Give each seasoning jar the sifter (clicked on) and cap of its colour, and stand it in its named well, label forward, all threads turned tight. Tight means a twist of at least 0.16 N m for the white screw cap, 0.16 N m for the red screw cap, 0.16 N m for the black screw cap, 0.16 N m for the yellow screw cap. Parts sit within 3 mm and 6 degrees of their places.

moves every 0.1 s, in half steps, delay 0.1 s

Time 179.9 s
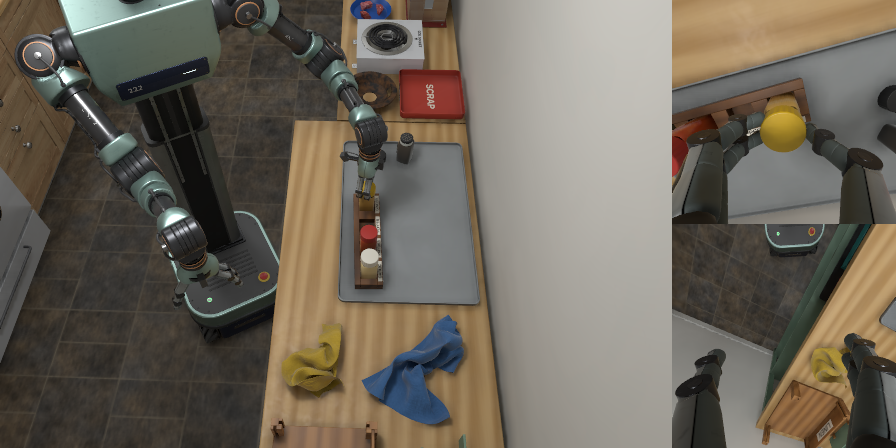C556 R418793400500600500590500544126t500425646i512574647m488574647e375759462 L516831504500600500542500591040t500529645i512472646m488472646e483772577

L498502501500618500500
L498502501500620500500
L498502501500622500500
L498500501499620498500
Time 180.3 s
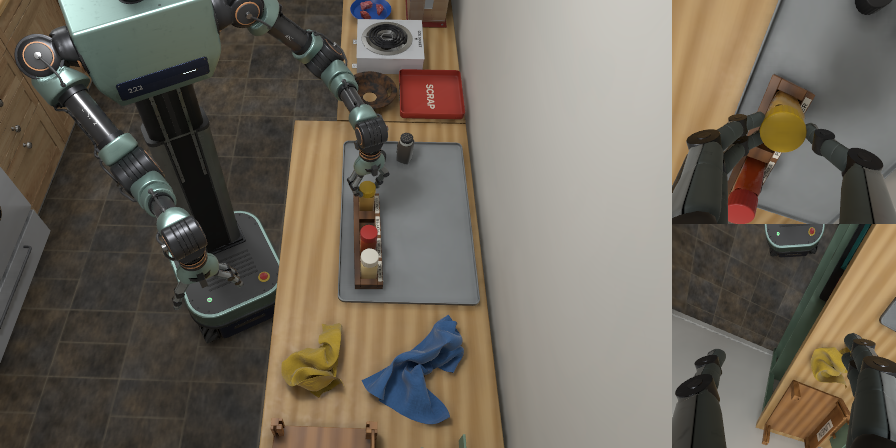C556 R418793400500600500590500544126t500425646i512574647m488574647e375759462 L516831504500600499596500528040t500529645i512472646m488472646e483772577

L497500500500620500500
L497502500502618499500
L497502500500598500500
L498500501499576498500
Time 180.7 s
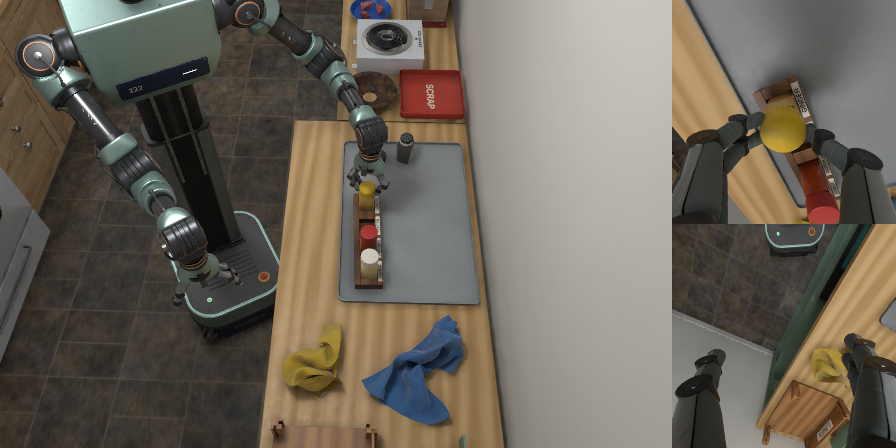C556 R418793400500600500590500544126t500425646i512574647m488574647e375759462 L516832504500600500585500448040t500529645i512472646m488472646e483772577

L498500501499564498500
L497500500500558500500
L497498500500536500500
L498496501500514500500
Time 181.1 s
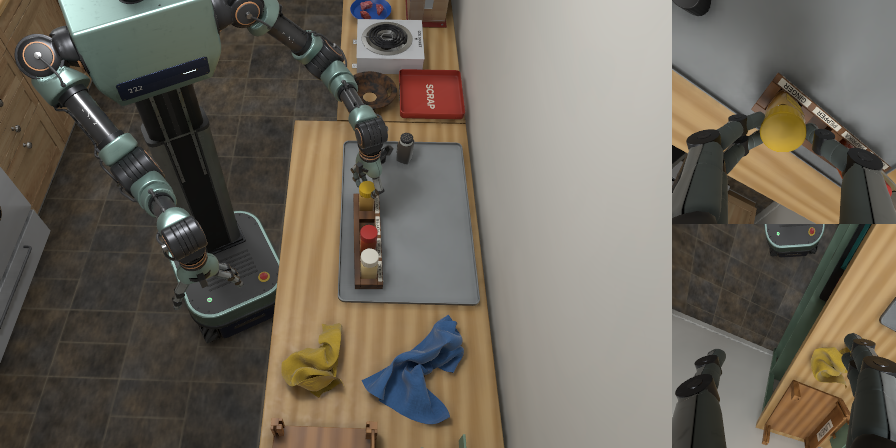C556 R418793400500600500590500544126t500425646i512574647m488574647e375759462 L516832504500600500555500417040t500529645i512472646m488472646e483772577

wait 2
Lt500487497i500510498m500510498
Lt500495499i500503499m500504499
Lt500501500i500499500m500499500
Lt500502500i500498500m500498500
Lt500503500i500497500m500497500
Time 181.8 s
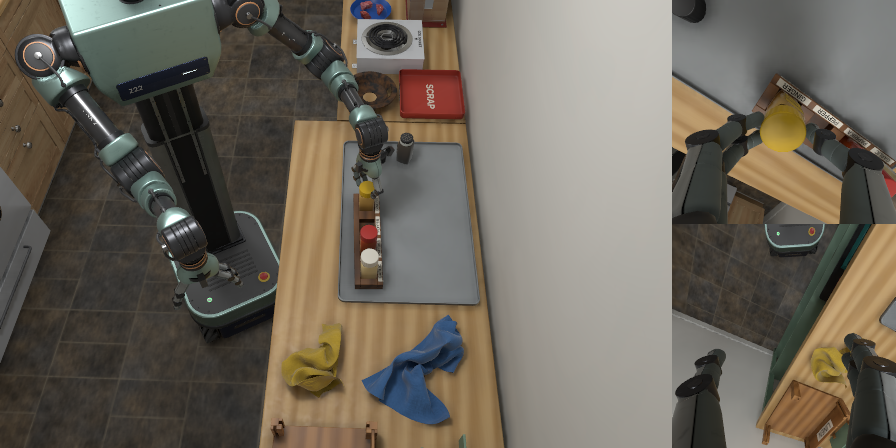C556 R418793399500600500590500544126t500425646i512574647m488574647e375759462 L516831504500600500553500415044t500531646i512470646m488470646e483772577

Lt500504500i500496500m500496500
L496498501
hold
L496498501500498500500
L498498501500490500500t500501500i500499500m500499500
L500498503500476500500
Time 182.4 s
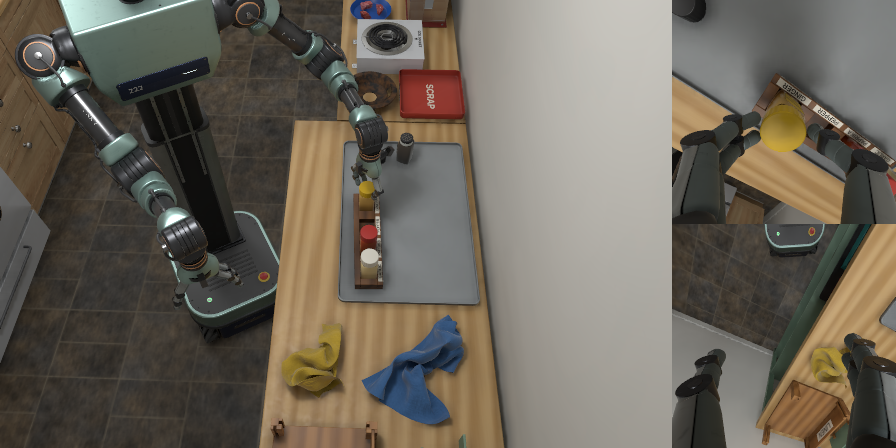C556 R418793400500600500590500544126t500425646i512574647m488574647e375759462 L516831504500600500553500415051t500535645i512467646m488467646e483772577

L500496503500452500500
L497496503500430500500
L497498503500410500500
L497498503500396500500
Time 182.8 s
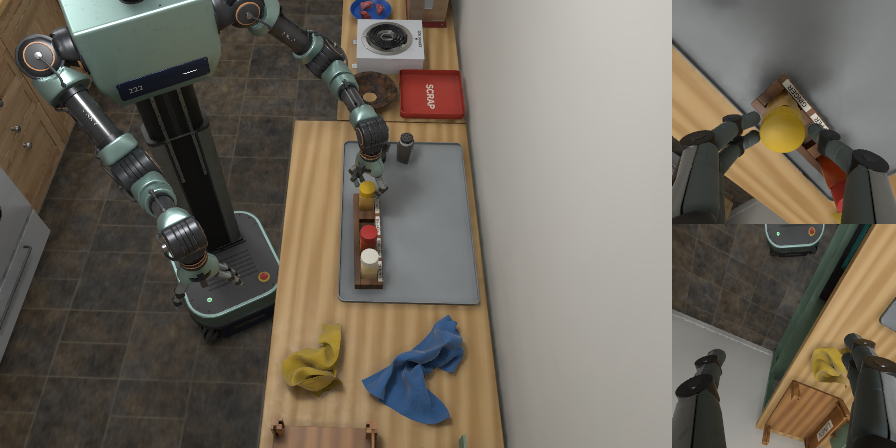C556 R418793400500600500590500544126t500425646i512574647m488574647e375759462 L516831504500600500577500436052t500535645i512466646m488466646e483772577

L497498503500388500500
L496496501500388500500
L497498503500388500500
L497498503500390500500
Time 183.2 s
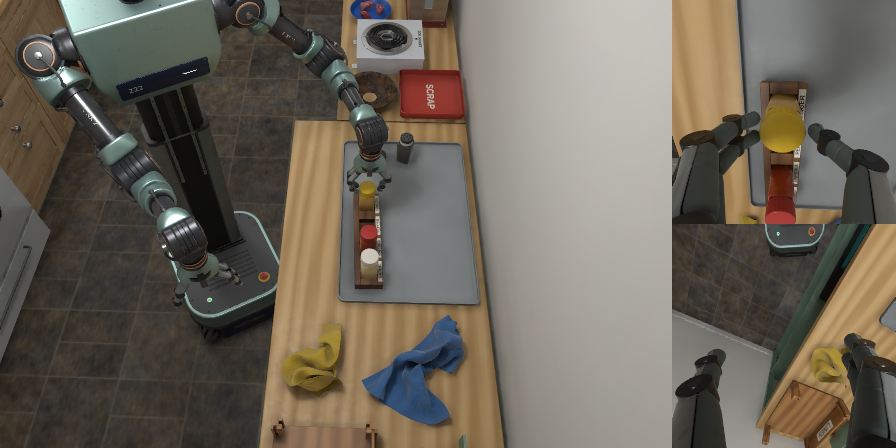C556 R418793400500600500590500544126t500425646i512574647m488574647e375759462 L516831504500600499600500507052t500535645i512466646m488466646e483772577

L497498503500390500500
L496496501500392500500
L496496501500408500500
L496498501500422500500
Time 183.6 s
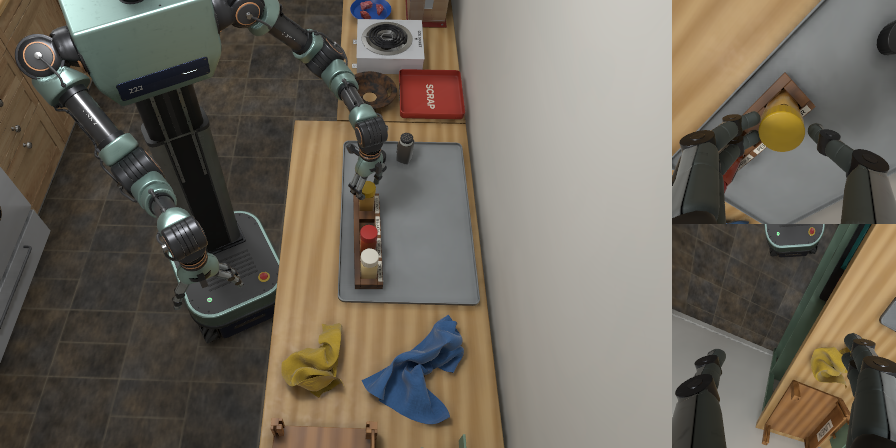C556 R418793400500600500590500544126t500425646i512574647m488574647e375759462 L516831504500600499566500575052t500535645i512466646m488466646e483772578

L497498500500446500500
L498498501500466500500
L498496501500486500500
L497498503500496500500
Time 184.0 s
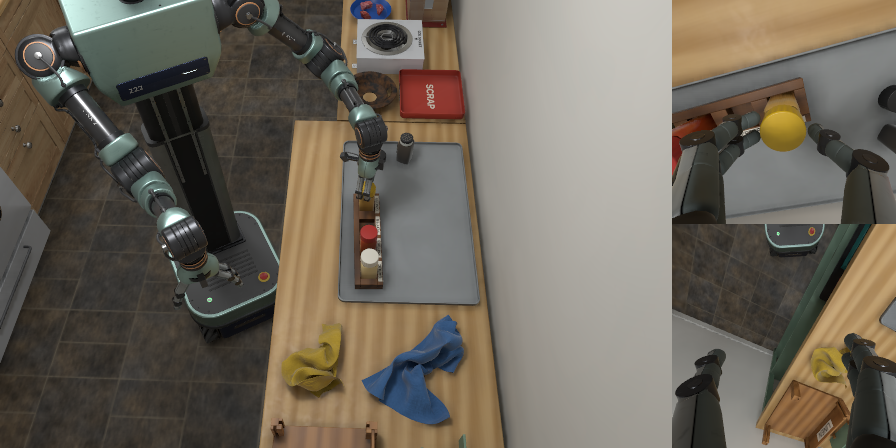C556 R418793399500600500590500544126t500425646i512574647m488574647e375759462 L516831504500600500530500595052t500535645i512466646m488466646e483772577

hold
hold
Lt500495500i500505500m500505500
hold
Lt500495500
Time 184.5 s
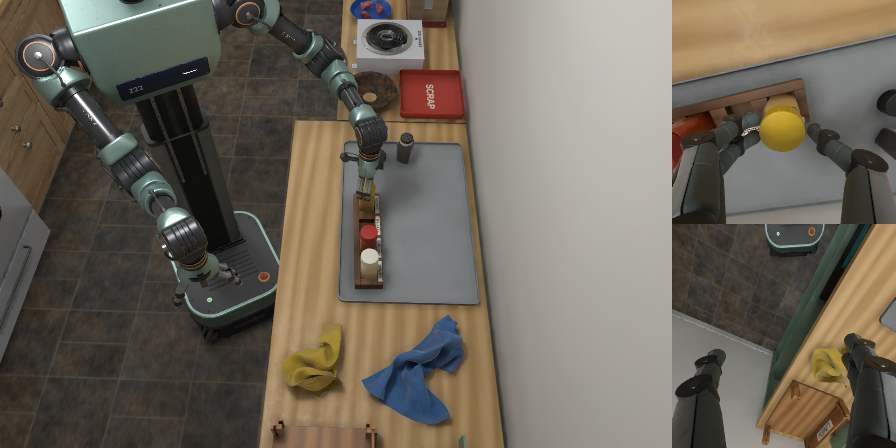C556 R418793400500600500590500544126t500425646i512574647m488574647e375759462 L516831504500600500528500596048t500533646i512468646m488468646e483772577

Lt500495500i500504500m500505500
Lt500499500i500500501m500500501
Lt500494498i500505499m500505499
Lt500487497i500510498m500510498
Lt500482494i500514496m500514496
L498498501500510500500t500483495
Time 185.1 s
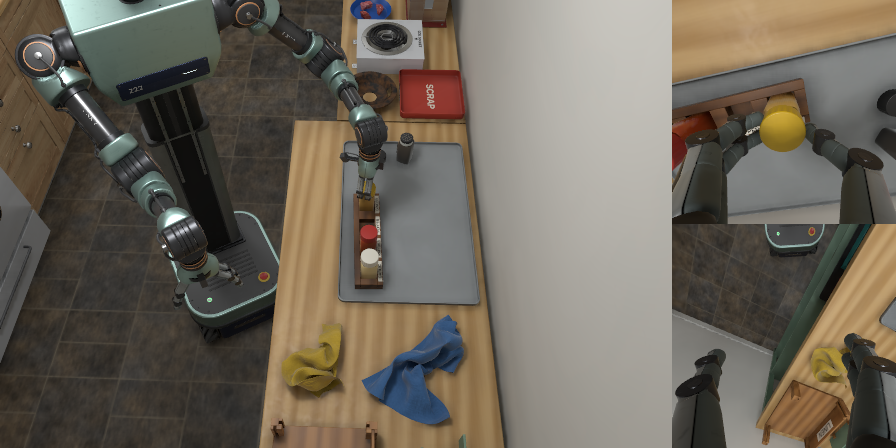C556 R418793399500600500590500544126t500425646i512574647m488574647e375759462 L516832504500600500528500596041t500529645i512471646m488471647e483772577

L498502501500528500500t500482495i500515497m500515497
L498502501500550500500t500483495
L498502501500570500500
L498502501500588500500m500514496
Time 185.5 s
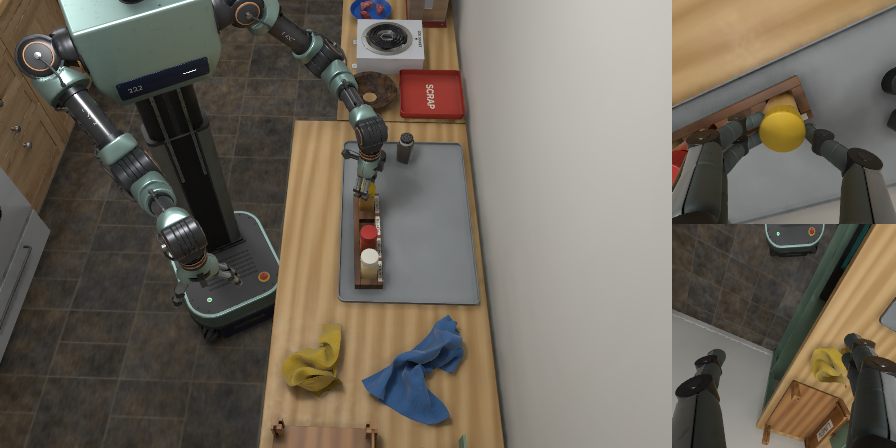C556 R418793400500600500590500544126t500425646i512574647m488574647e375759462 L516832504500600499551500586040t500529645i512471646m488471647e483772577

L498502501500606500500
L498502501502602499500
L498502501502584499500
L497502503500568500500
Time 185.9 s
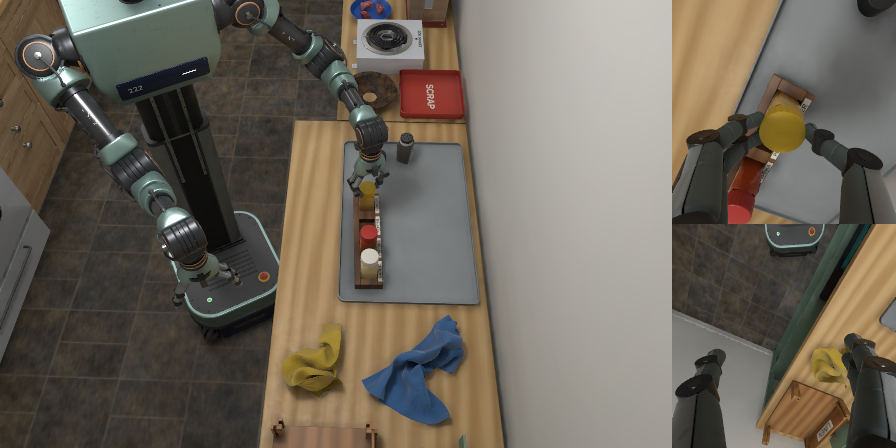C556 R418793400500600500590500544126t500425646i512574647m488574647e375759462 L516832504500600500594500533040t500529645i512471646m488472646e483772577

L497502503500562500500
L498502501499560498500
L498502501499562498500
L497502503500560500500
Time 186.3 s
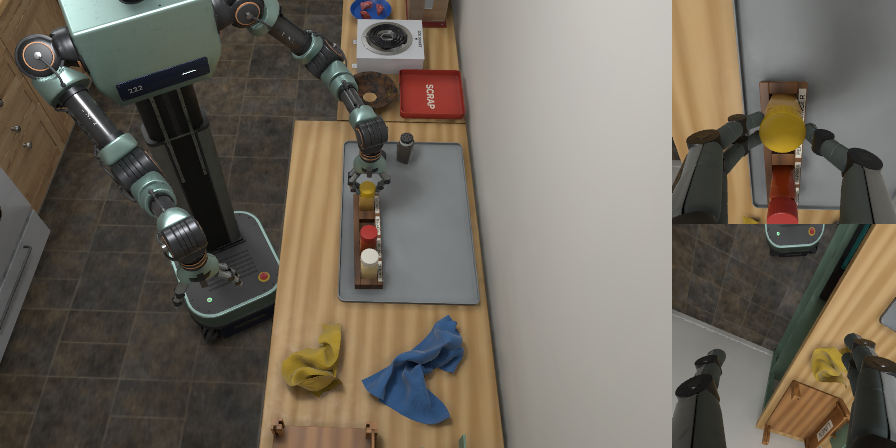C556 R418793399500600500590500544126t500425646i512574647m488574647e375759462 L516832504500600499600500490040t500529645i512471646m488472646e483772577

L497502503502562499500
L498502501502560499500
L498502501500562500500
L497502503500550500500
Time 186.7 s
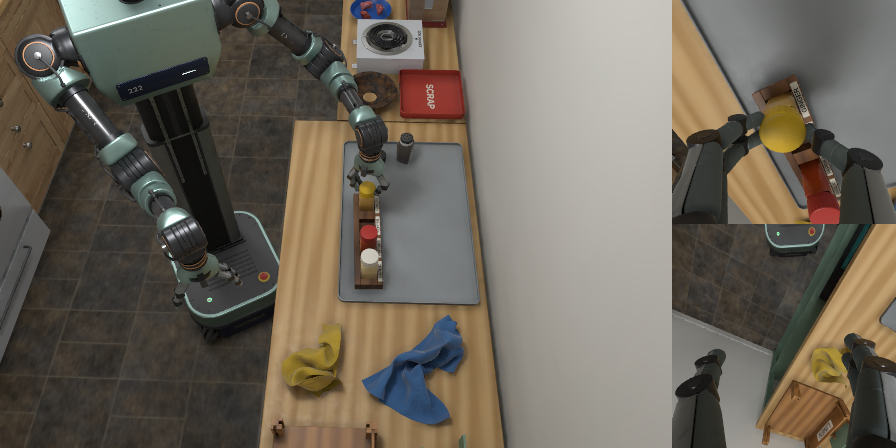C556 R418793399500600500590500544126t500425646i512574647m488574647e375759462 L516832504500600500587500450040t500529645i512471646m488472646e483773576

hold
hold
L500502506500504500500
hold
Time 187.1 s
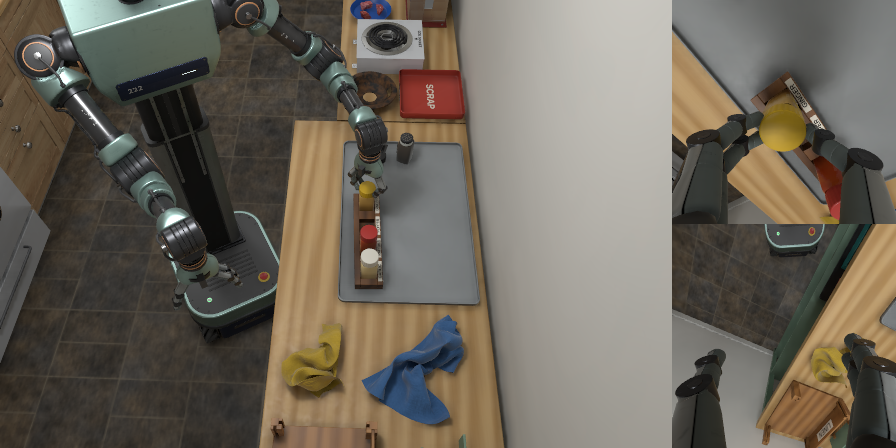C556 R418793399500600500590500544126t500425646i512574647m488574647e375759462 L515832503500600500578500437040t500529645i512471647m488473646e482773576

hold
L501502504502508499500i500515496m500512498
L500502506502512499500
L500500506499518498500
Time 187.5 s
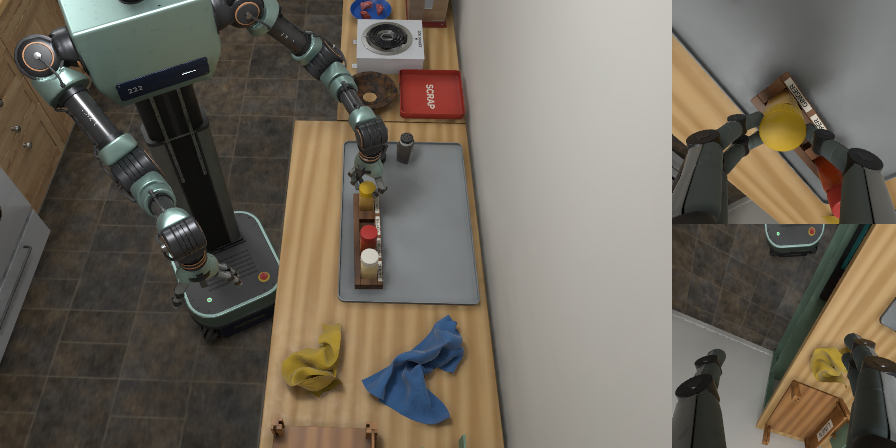C556 R418793399500600500590500544126t500425646i512574647m488574647e375759462 L515832503500600500576500435040t500529645i512471647m488473646e482773576

L501502507499522498500
L502502506
L502502506502508499500
hold
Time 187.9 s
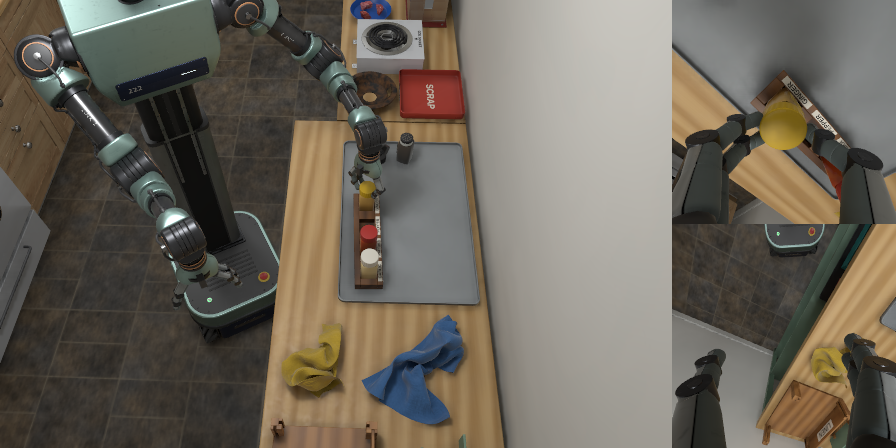C556 R417793399500600500590500544126t500425646i512574647m488574647e375759462 L515832503500600499570500428039t500529645i512470647m488474646e482773577

hold
L501498504500486500500
L498496501500470500500i500517496m500509498
L497496503499474498500
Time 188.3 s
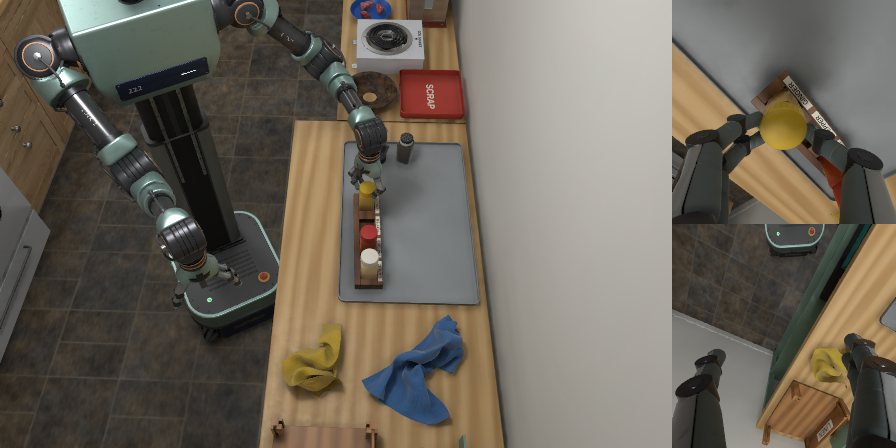C556 R418793399500600500590500544126t500425646i512574647m488574647e375759462 L515832503500600500574500433039t500529645i512470647m488474646e482773576

hold
hold
hold
hold
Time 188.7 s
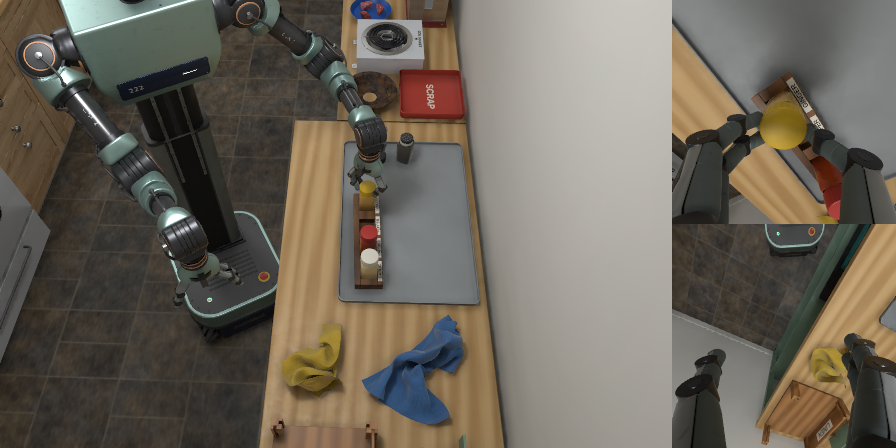C556 R418792400500600500590500544126t500425646i512574647m488574647e375759462 L515832503500600499580499439039t500529645i512470647m488474646e482773577

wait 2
Lt500487497i500513497m500507498
Lt500495499i500504499m500502499
Lt500501500i500499500m500499500
Lt500502500i500498500m500498500
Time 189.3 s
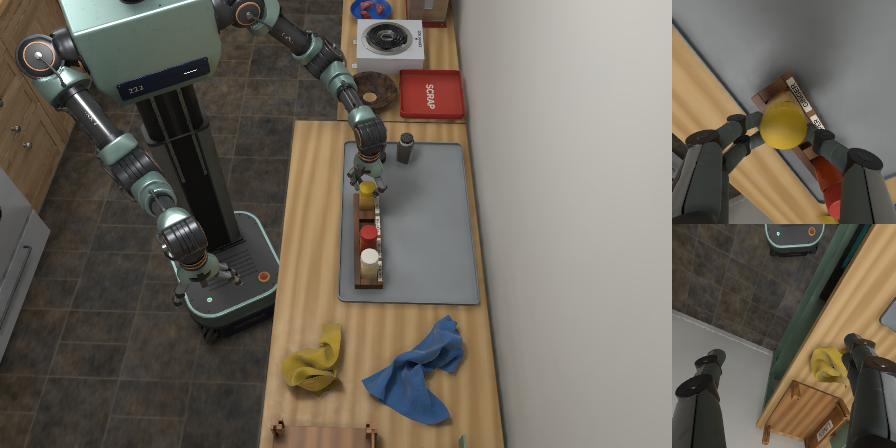C556 R418793400500600500590500544126t500425646i512574647m488574647e375759462 L515832503500600499579499439040t500529645i512470647m488474646e482773577

Lt500503500i500497500m500497500
Lt500504500i500496500m500496500
Lt500507500i500494500m500491500
Li500496500
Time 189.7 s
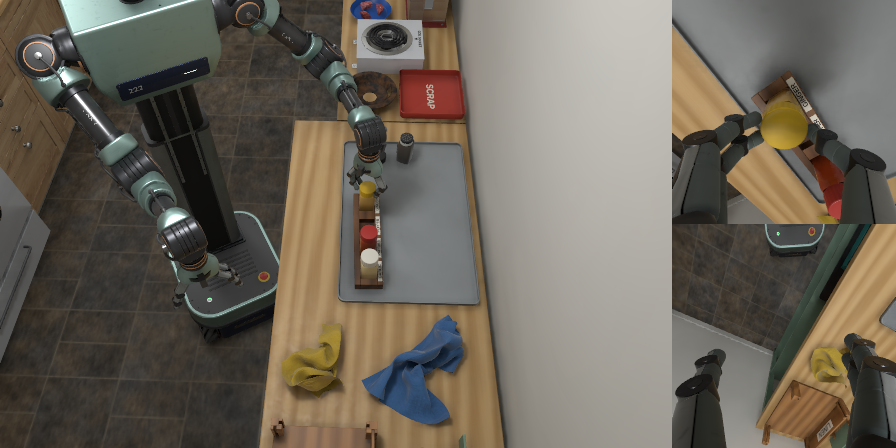C556 R418793399500600500590500544126t500425646i512574647m488574647e375759462 L515832503500600499579499439047t500533645i512467647m488471646e482773577

Lt500503500
hold
L498496501
L498484501
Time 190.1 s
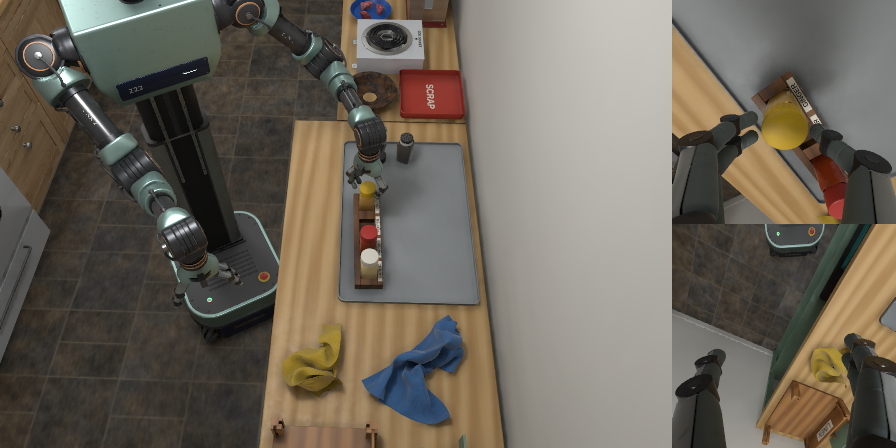C556 R418793400500600500590500544126t500425646i512574647m488574647e375759462 L515832503500600499579499439057t500538645i512464647m488463646e482773577

L498472501
L498462501500492500500
L500462503501480502500
L511468506500456500500
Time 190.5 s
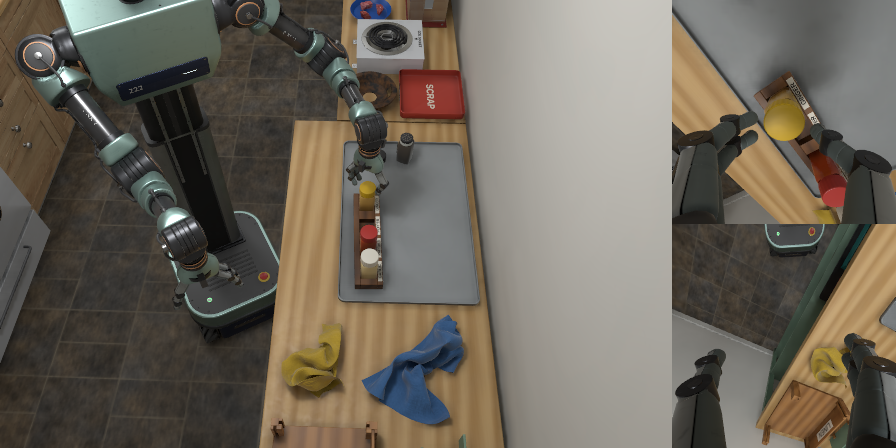C556 R418793400500600500590500544126t500425646i512574647m488574647e375759462 L515826503500600499582499443057t500538645i512463647m488463646e485771578

L521476508500432500500
L528482510500412500500
L532486512500400500500
L529490512500410500500
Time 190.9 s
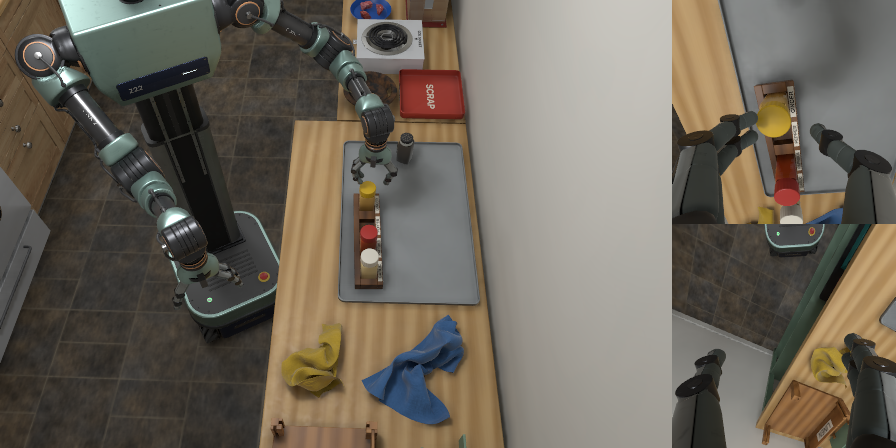C556 R418793400500600500590500544126t500425646i512574647m488574647e375759462 L520822505500600499599500490057t500538645i512463647m488463646e489766579

L526492512500426500500
L518494508500450500500
L511496506500470500500
L504496505500486500500
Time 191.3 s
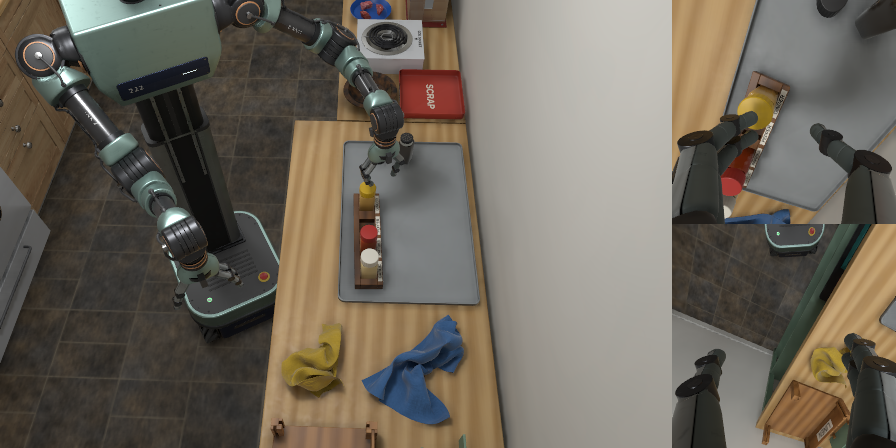C556 R418793400500600500590500544126t500425646i512574647m488574647e375759462 L526821507500600500593500536057t500538645i512463647m488463646e492762580

hold
hold
hold
B496499505
B485493517
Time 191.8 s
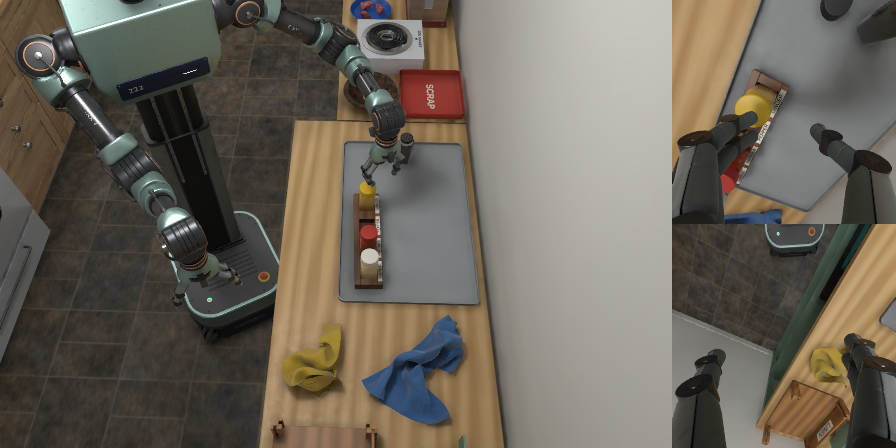C556 R418793399500600500590500544126t500425646i512574647m488574647e375759462 L526821507500600500592500540057t500538645i512463647m488463646e493762580

B470486534
B459480546
B455478550
B461480544
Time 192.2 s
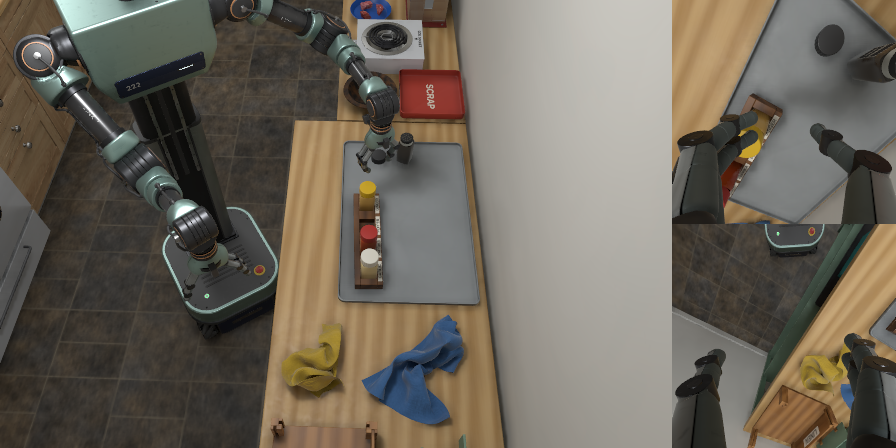C556 R422793409499600501586500551126t500425646i512574647m488574647e373760470 L521822525500600500588500547057t500538645i512463647m488463646e481761597

B475488529
B490495512
L516510478
hold
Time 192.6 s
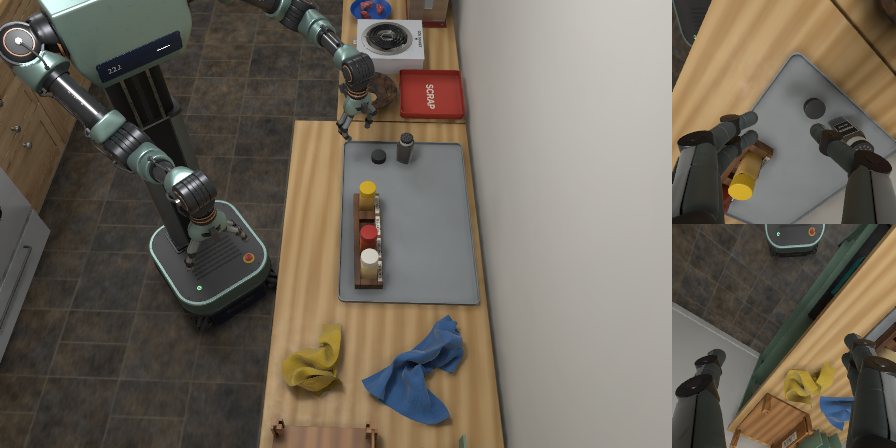C556 R420791426500600499581500559126t500425646i512574647m488574647e369759477 L509820550501600499584500555057t500538645i512463647m488463646e465762614

hold
hold
hold
hold
